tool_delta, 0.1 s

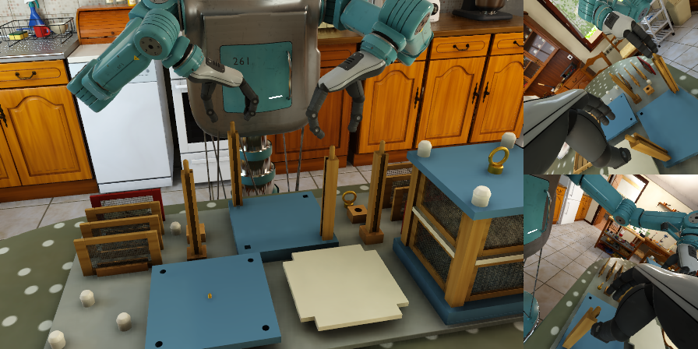R -75 317 851, 8 98 20, 99 -9 8, 54, tips 15 12 124, 21 81 125, 4 81 125. L 127 299 722, -4 100 -5, 95 5 32, 54, tips 16 -12 124, 21 -81 125, 4 -81 126. Base. Camera 591, -1 48 88, 100 3 0

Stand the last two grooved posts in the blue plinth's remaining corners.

R494497478498498512501t500500500i500500500m500500500 L499519496498499469501t500500500i500500501m500500500 B500500500
